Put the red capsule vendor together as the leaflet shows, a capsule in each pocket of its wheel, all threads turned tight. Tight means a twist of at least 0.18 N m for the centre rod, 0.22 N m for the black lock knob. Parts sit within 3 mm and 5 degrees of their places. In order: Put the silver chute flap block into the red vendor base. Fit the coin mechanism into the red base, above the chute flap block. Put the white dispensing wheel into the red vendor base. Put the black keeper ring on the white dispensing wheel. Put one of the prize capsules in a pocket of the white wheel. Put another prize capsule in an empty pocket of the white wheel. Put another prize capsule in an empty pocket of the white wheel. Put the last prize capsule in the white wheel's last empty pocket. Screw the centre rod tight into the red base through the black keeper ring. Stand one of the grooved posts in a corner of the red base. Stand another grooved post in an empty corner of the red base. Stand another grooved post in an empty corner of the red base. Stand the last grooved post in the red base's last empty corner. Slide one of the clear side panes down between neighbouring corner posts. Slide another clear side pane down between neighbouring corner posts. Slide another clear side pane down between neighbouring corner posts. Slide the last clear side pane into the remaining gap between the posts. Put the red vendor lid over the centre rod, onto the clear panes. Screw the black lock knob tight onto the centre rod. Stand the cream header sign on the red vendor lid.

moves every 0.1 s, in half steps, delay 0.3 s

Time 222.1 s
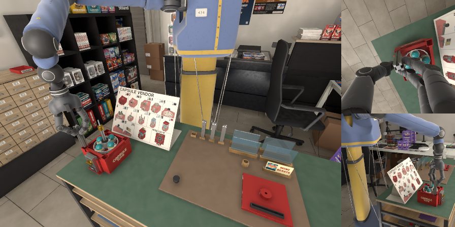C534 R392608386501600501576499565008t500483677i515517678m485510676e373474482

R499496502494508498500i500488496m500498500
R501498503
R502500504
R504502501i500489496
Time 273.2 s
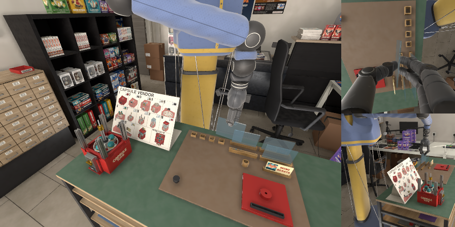C534 R563605396507599509554489584000t500490675i515510677m485510677e461485409

R379464505502536501500e383478559
R377464507501536503500e388480567
R377464507501536503500
R379464505500536500500
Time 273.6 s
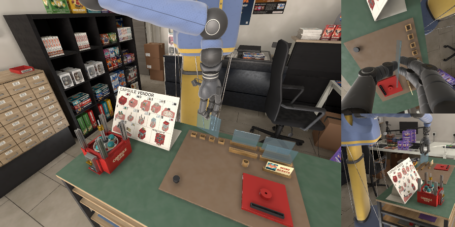C534 R536597397509599507573488567000t500490675i515510677m485510677e433481420

R376466506500536500500
R376464506501534503500e406480586
R379466508501534503500e415478587
R380464506501536503500e420484591
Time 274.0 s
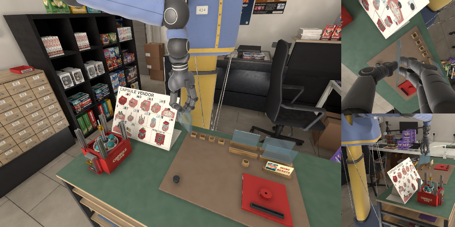C534 R508589398511599504589489544000t500490675i515510677m485510677e408477437

R379464505501536503500e426490592
R377466507501536503500e432492594
R377464507502536501500e440490592
R377464507502536501500
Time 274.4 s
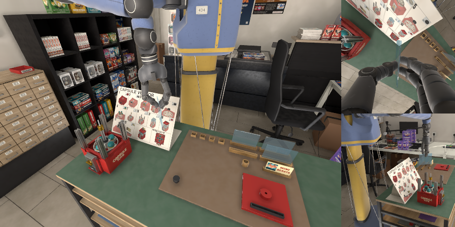C534 R480582399511599501598489518000t500490675i515510677m485510677e388473458

R379464505501536503500
R380466506501534503500
R379466505501534503500
R377472507501532503500e470500574
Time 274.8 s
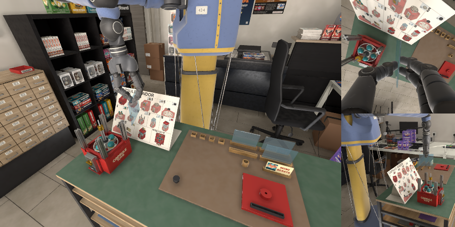C534 R452575400511599499599489491000t500490675i515510677m485510677e375471479

R377480507501528503500e473498569
R383494506499522502500e480496559
R393512505501518503500e487496544
R415530505501512503500e491508528
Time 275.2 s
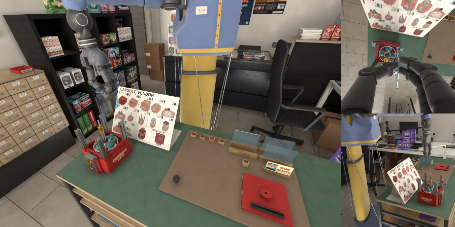C534 R425569401510599496594490466000t500490675i515510677m485510677e367472497

R433538503501508503500e494514520
R459540504
R482538502
R496522502
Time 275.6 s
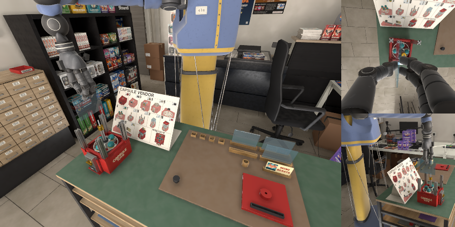C534 R403573402509599496589490455000t500490675i515510677m485510677e363472507

R502512501
R503504502
hold
hold
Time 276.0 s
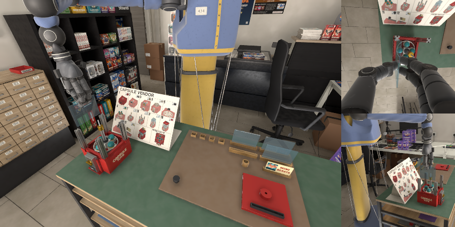C534 R398581402508600496589491454000t500490675i515510677m485510677e363474508

hold
hold
hold
R506496502
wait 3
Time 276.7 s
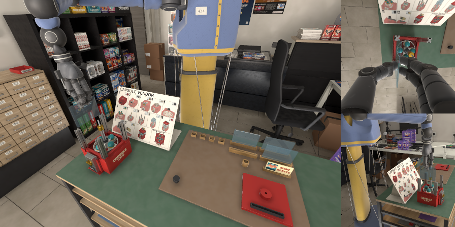C534 R398581402508600496589491454000t500490675i515510677m485510677e363474508

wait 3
R503498502
R503502502501498503500
R503506502
R503508502
R501508503
